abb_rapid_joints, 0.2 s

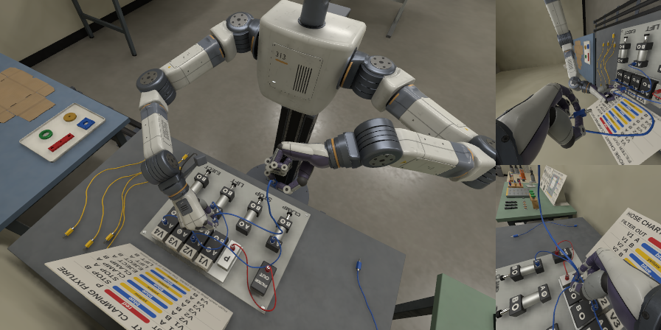R joints 72 28 -75 77 99 -55 3, 598 1 187, -34 32 -88, 70 71 -1, 1, tips 15 36 124, 16 58 125, 7 45 63, -10 42 57, -22 41 51. L joints 87 62 -67 117 106 -48 -74, 537 130 415, 76 -26 -60, 33 95 0, 3, tips 16 -33 107, 21 -57 107, 6 -45 63, -10 -44 55, -22 -42 51. Torso joints 764. Base. Camera 814 210 897, -51 -26 -82, -50 87 3
T_ROB_R: MoveAbsJ [71.8,27.5,-74.6,76.7,98.8,-55.4,3.1], vmax, fine, tool0;
T_ROB_R: g_MoveTo 0.8;
T_ROB_R: Set_thumb [15.1,36.0,123.9];
T_ROB_R: Set_index [15.8,58.2,125.0];
T_ROB_R: Set_middle [6.9,45.3,63.3];
T_ROB_R: Set_ring [-10.0,41.5,56.5];
T_ROB_R: Set_little [-21.7,41.5,51.2];
T_ROB_L: MoveAbsJ [87.2,61.7,-66.9,116.6,105.6,-47.8,-73.7], vmax, fine, tool0;
T_ROB_L: g_MoveTo 2.6;
T_ROB_L: Set_thumb [16.0,-33.3,106.9];
T_ROB_L: Set_index [20.6,-56.6,107.1];
T_ROB_L: Set_middle [6.4,-45.2,62.6];
T_ROB_L: Set_ring [-10.4,-43.6,55.4];
T_ROB_L: Set_little [-22.1,-42.1,50.7];
Set_torso [764.1];
Set_base [0.0,0.0,0.0];

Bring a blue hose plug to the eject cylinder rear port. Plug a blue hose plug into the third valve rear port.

T_ROB_R: MoveAbsJ [72.5,29.9,-74.7,73.7,101.3,-57.3,-5.5], vmax, fine, tool0;
T_ROB_R: g_MoveTo 0.0;
T_ROB_R: Set_thumb [19.1,65.7,110.0];
T_ROB_R: Set_index [21.8,31.0,111.1];
T_ROB_R: Set_middle [6.9,45.4,63.1];
T_ROB_R: Set_ring [-10.6,41.9,56.1];
T_ROB_R: Set_little [-21.3,41.6,51.1];
T_ROB_L: MoveAbsJ [84.2,60.9,-71.9,119.6,91.5,-41.3,-62.8], vmax, fine, tool0;
T_ROB_L: g_MoveTo 0.0;
T_ROB_L: Set_thumb [18.6,-47.7,99.5];
T_ROB_L: Set_index [21.6,-42.0,97.1];
T_ROB_L: Set_middle [6.4,-45.2,62.1];
T_ROB_L: Set_ring [-10.5,-43.7,55.1];
T_ROB_L: Set_little [-22.1,-42.0,51.2];
Set_torso [763.0];
Set_base [0.0,0.1,0.0];
